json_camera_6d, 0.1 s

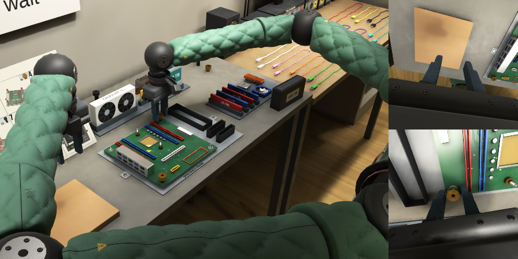R -112 -48 1435, -3 82 57, -58 45 -68, 31. L -295 56 1037, -3 82 57, 65 -42 64, 42. Camera 823, 3 -82 -57
{"right": {"position": [-0.112, -0.048, 1.435], "rotation": [0.815, 0.352, -0.460, -0.579, 0.450, -0.680], "gripper": 0.031}, "left": {"position": [-0.295, 0.056, 1.037], "rotation": [-0.763, -0.388, 0.517, 0.646, -0.423, 0.635], "gripper": 0.042}}

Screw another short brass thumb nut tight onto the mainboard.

{"right": {"position": [-0.112, -0.048, 1.434], "rotation": [0.987, 0.119, -0.105, -0.154, 0.558, -0.815], "gripper": 0.031}, "left": {"position": [-0.295, 0.056, 1.037], "rotation": [-0.763, -0.388, 0.517, 0.646, -0.423, 0.635], "gripper": 0.042}}
